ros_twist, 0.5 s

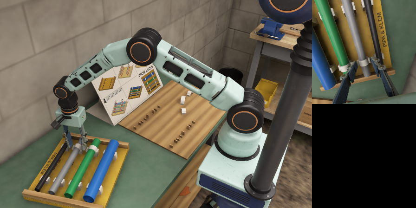R 625 157 66, 0 0 -100, 95 31 0, 50. Base. Camera -70 749 943, 38 -69 -61, -87 -50 2

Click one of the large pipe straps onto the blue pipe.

twist: {linear: {x: -0.100, y: -0.147, z: 0.065}, angular: {x: 0.00, y: 0.01, z: 0.19}}
gripper: {position: 0.075}
cmd_vel: {linear: {x: 0.000, y: 0.000}, angular: {z: 0.000}}
